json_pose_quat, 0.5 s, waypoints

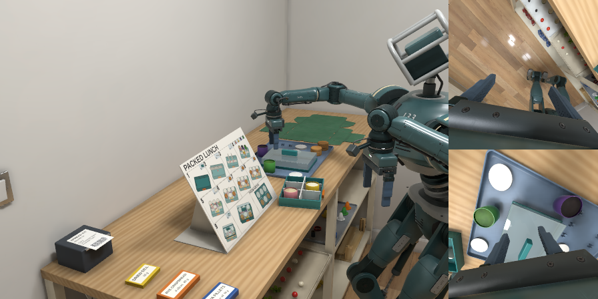R 453 -463 99, -1 0 -100, 7 -100 0, 60. L 337 327 221, 0 0 -100, 0 -100 0, 110. Base. Camera 841 1389 751, -8 -94 -34, -99 10 -3
{"right": {"position": [0.453, -0.463, 0.099], "rotation": [0.002, 0.999, 0.034, -0.005], "gripper": 0.060}, "left": {"position": [0.337, 0.327, 0.221], "rotation": [0.002, 1.000, 0.000, 0.001], "gripper": 0.110}, "base": [0.000, 0.000, 0.000]}

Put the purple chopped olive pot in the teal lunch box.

{"right": {"position": [0.478, -0.574, 0.086], "rotation": [0.006, 0.999, 0.034, -0.006]}, "left": {"position": [0.337, 0.327, 0.220]}}
